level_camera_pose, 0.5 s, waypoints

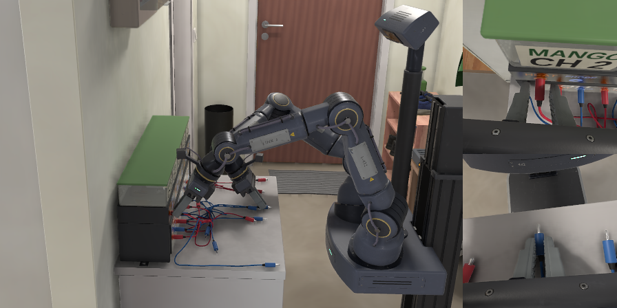R 112 841 1752, 58 82 -4, -7 0 -100, 11. L -134 713 1444, -57 82 3, 6 0 100, 24. Base. Camera 858, 1 36 93, 100 -1 0
R528710688558582496493500400011 L467678611443582503506500600024 B500500500

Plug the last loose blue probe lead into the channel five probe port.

R527704689557582489481500402000 L471673612443582497494500600024
